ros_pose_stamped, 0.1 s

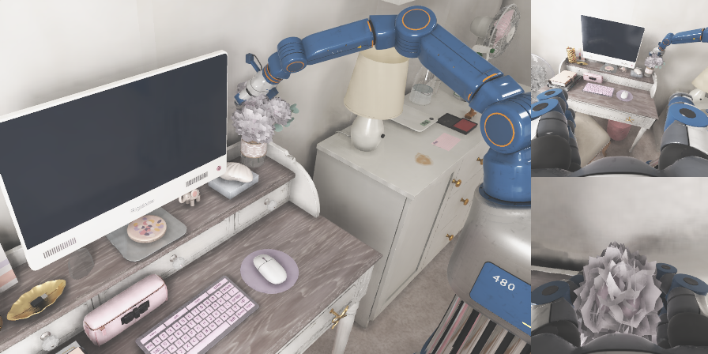R 181 -849 329, 7 -63 -77, -100 -8 -2, 55, tips 0 -40 115, 16 37 117, -15 38 117. L 431 56 459, 13 -98 -16, -96 -16 22, 115, tips 0 72 116, 15 -71 117, -15 -71 117. Camera 1056 24 953, -60 -54 -60, -70 71 6
right_pose: {position: {x: 0.1808, y: -0.8494, z: 0.3293}, orientation: {x: 0.691, y: -0.640, z: 0.253, w: 0.221}}
right_gripper: {position: 0.0551}
right_thumb: {thumb_x: 0.0000, thumb_y: -0.0403, thumb_z: 0.1155}
right_index: {index_x: 0.0155, index_y: 0.0369, index_z: 0.1168}
right_middle: {middle_x: -0.0151, middle_y: 0.0379, middle_z: 0.1172}
left_pose: {position: {x: 0.4314, y: 0.0562, z: 0.4585}, orientation: {x: 0.623, y: -0.436, z: 0.437, w: 0.479}}
left_gripper: {position: 0.1146}
left_thumb: {thumb_x: 0.0000, thumb_y: 0.0720, thumb_z: 0.1156}
left_index: {index_x: 0.0152, index_y: -0.0707, index_z: 0.1173}
left_middle: {middle_x: -0.0152, middle_y: -0.0707, middle_z: 0.1173}

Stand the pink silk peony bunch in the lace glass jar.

right_pose: {position: {x: 0.1807, y: -0.8494, z: 0.3294}, orientation: {x: 0.692, y: -0.639, z: 0.253, w: 0.221}}
right_gripper: {position: 0.0538}
left_pose: {position: {x: 0.4314, y: 0.0561, z: 0.4584}, orientation: {x: 0.623, y: -0.436, z: 0.437, w: 0.479}}
